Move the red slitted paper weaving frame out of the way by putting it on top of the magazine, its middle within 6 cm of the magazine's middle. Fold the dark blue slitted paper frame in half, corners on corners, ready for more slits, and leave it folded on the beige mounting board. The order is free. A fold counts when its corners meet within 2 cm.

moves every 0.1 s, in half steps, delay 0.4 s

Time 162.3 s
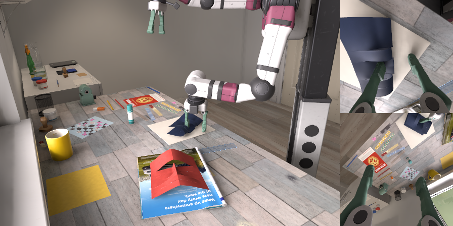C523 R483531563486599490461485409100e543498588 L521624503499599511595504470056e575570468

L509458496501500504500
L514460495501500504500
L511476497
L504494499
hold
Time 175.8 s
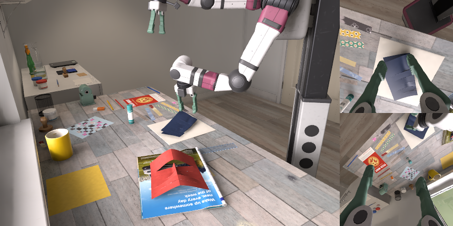C523 R483531564486599490461485409100e543498588 L516614529510598518587500451050e560568486

L495538503
L498530501
L498518500
L500500498
L502458499
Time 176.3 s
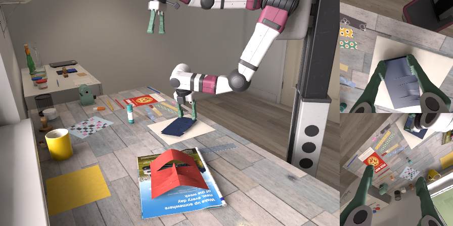C523 R483531563486599490461485409100e543498588 L515622529511598518587499451050e560568487

L502416499
L503434497
hold
hold
hold
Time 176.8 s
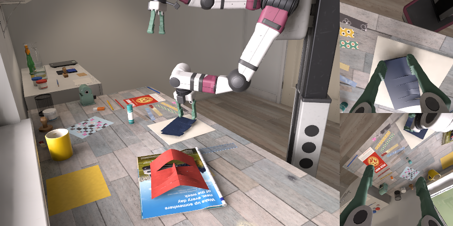C523 R483531563486599490461485409100e543498588 L514617529510598518587500451050e560568487

hold
hold
L500498500
L500498502
hold
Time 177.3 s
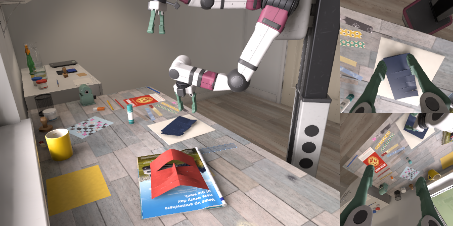C523 R483531563486599490461485409100e543498588 L515612528510598518587500451050e559567486

hold
hold
L502518507
L505536512500502500500
L504542509
L501542504
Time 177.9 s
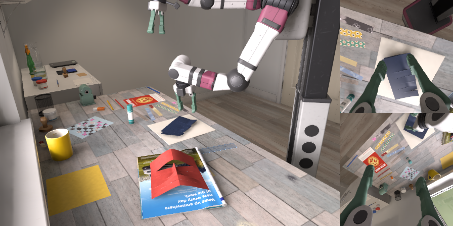C523 R483531563486599490461485409100e543498588 L515612529510598518587500451050e559567486

L500540500
L500532498
L502516499
L502510499
hold
